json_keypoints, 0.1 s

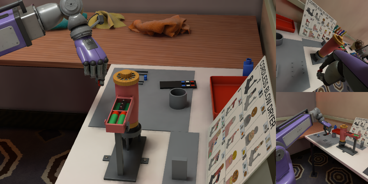R 539 243 152, -1 0 -100, 80 -60 -1, 0, tips 15 39 122, 16 61 122, 7 33 74, -8 29 66, -17 31 59. Base. Camera 1076 -865 795, -31 82 -49, 94 33 -4
{"arm": {"points": [540.4, 243.3, 272.0, 531.2, 249.0, 152.1, 547.3, 237.1, 152.0], "thumb": [15.3, 38.6, 121.9], "index": [16.1, 60.8, 122.0], "middle": [6.8, 32.8, 73.5], "ring": [-7.7, 28.7, 66.3], "little": [-17.2, 30.6, 58.6]}, "base": [0.0, 0.0, 0.000]}

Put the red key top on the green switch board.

{"arm": {"points": [564.5, 218.8, 322.8, 555.2, 223.0, 202.8, 572.6, 213.2, 202.8], "thumb": [15.9, 46.3, 118.7], "index": [16.4, 55.0, 120.3], "middle": [6.8, 32.7, 73.3], "ring": [-7.8, 28.8, 65.0], "little": [-16.3, 30.6, 59.5]}, "base": [0.0, 0.1, 0.000]}
